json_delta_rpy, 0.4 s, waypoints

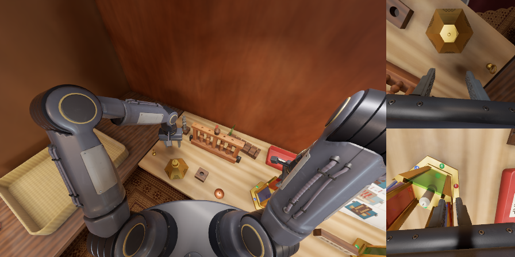R 257 -411 121, 0 0 -100, 89 -45 0, 18. L 442 108 161, 0 0 -100, 0 100 0, 55. Base. Head 0 50. Camera 48 0 769, 64 0 -77, 0 -100 0

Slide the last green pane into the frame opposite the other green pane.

{"right": {"position": {"x": 10.3, "y": 4.1, "z": 68.6}, "rotation": {"roll": 0.0, "pitch": -0.2, "yaw": 2.3}}, "left": {"position": {"x": -58.0, "y": -4.9, "z": -4.9}}, "base": {"forward": -0.1, "left": -0.1, "turn_left": 0.0}}
